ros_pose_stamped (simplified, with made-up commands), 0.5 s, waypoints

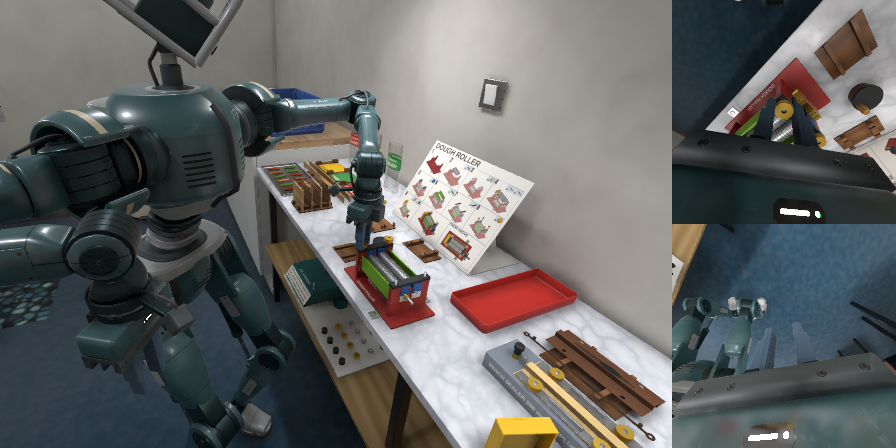R 270 -346 174, 0 1 -100, 26 -96 -1, 25. L 378 208 117, 0 0 -100, 13 99 0, 24. Base. Camera 623 -551 597, -34 81 -48, 91 41 4
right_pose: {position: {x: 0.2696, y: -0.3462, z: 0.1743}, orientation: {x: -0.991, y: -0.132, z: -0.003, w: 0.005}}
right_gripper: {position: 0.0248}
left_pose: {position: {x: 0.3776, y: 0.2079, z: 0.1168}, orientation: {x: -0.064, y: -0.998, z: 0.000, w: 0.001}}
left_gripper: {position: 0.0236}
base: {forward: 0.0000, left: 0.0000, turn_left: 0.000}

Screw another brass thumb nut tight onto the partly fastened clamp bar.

right_pose: {position: {x: 0.2705, y: -0.3463, z: 0.1746}, orientation: {x: -0.991, y: -0.132, z: -0.004, w: 0.005}}
left_pose: {position: {x: 0.3776, y: 0.2079, z: 0.1168}, orientation: {x: -0.590, y: -0.807, z: 0.000, w: 0.001}}
left_gripper: {position: 0.0000}
base: {forward: 0.0001, left: -0.0001, turn_left: 0.000}
